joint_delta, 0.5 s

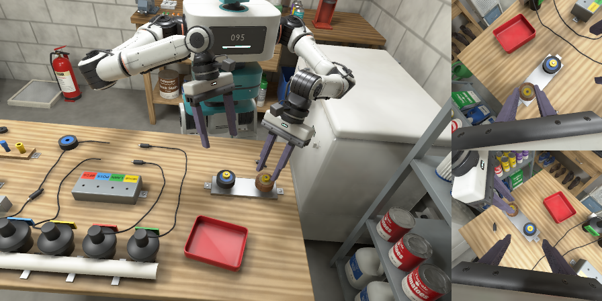R joints 85 41 -63 116 -102 97 46, 479 -126 156, 36 16 -92, 41 -91 0, 85. L joints 77 14 -62 78 -110 91 2, 568 -1 86, 20 -28 -94, -82 -57 0, 40. Torso joints 327. Base. Camera 1045 -279 647, -70 22 -68, 23 97 7

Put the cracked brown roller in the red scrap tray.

L480506489507488479499495 B500500500
